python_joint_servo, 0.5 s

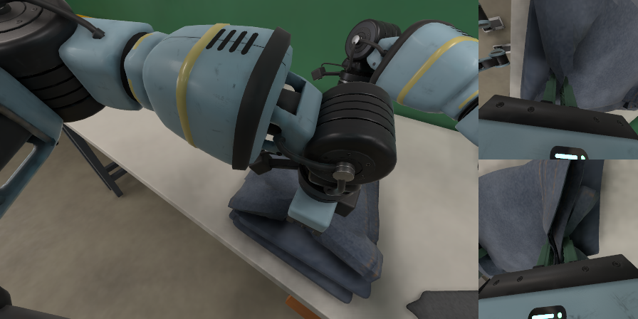R joints 128 12 -89 41 -78 103 -37, 647 -148 914, -20 9 -98, 91 -36 -22, 17. L joints 140 4 -96 105 -86 79 169, 418 -74 911, 20 -7 -98, 91 -36 21, 10. Torso joints 321. Base. Head 10 45. Camera 219 14 1224, 70 12 -71, 17 -98 0
right.servo_j([2.235, 0.205, -1.545, 0.716, -1.363, 1.798, -0.649])
right.gripper.move(0.017)
left.servo_j([2.451, 0.073, -1.675, 1.839, -1.504, 1.376, 2.954])
left.gripper.move(0.010)
torso.move(0.321)
base.move(0.000, 0.000, 0.000)
head.move(0.174, 0.787)

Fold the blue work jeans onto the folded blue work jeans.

right.servo_j([2.209, 0.175, -1.557, 0.645, -1.374, 1.792, -0.695])
right.gripper.move(0.010)
left.servo_j([2.434, 0.073, -1.696, 1.852, -1.540, 1.354, 2.972])
left.gripper.move(0.005)
head.move(0.173, 0.788)
